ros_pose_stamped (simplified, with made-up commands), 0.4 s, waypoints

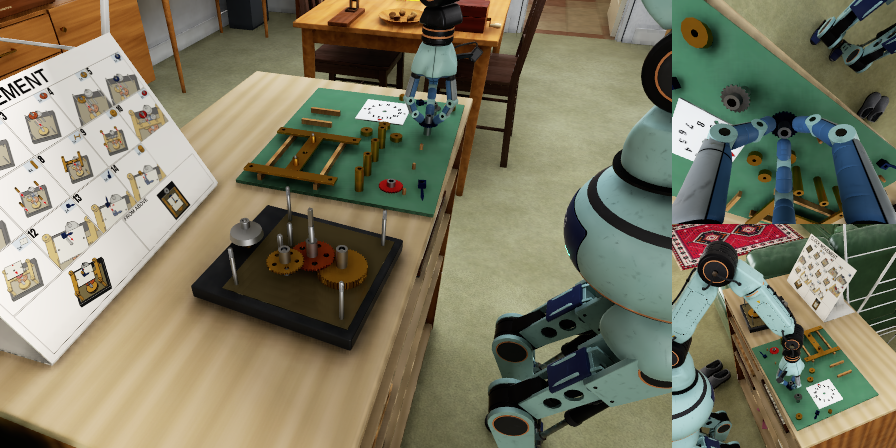R 353 -179 53, -1 1 -100, -9 100 1, 23, tips 0 -19 146, 17 10 146, -17 10 146. Base. Camera 240 786 500, 25 -75 -61, -95 -31 -1
pose: {position: {x: 0.3526, y: -0.1795, z: 0.0530}, orientation: {x: 0.045, y: -0.999, z: -0.003, w: 0.004}}
gripper: {position: 0.0232}
thumb: {thumb_x: 0.0000, thumb_y: -0.0194, thumb_z: 0.1463}
index: {index_x: 0.0170, index_y: 0.0100, index_z: 0.1464}
middle: {middle_x: -0.0171, middle_y: 0.0098, middle_z: 0.1464}
base: {forward: 0.0000, left: 0.0000, turn_left: 0.000}

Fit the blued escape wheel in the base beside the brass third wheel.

pose: {position: {x: 0.3526, y: -0.1795, z: 0.0500}, orientation: {x: 0.045, y: -0.999, z: -0.003, w: 0.003}}
gripper: {position: 0.0179}
thumb: {thumb_x: 0.0000, thumb_y: -0.0154, thumb_z: 0.1463}
index: {index_x: 0.0130, index_y: 0.0080, index_z: 0.1463}
middle: {middle_x: -0.0131, middle_y: 0.0078, middle_z: 0.1464}
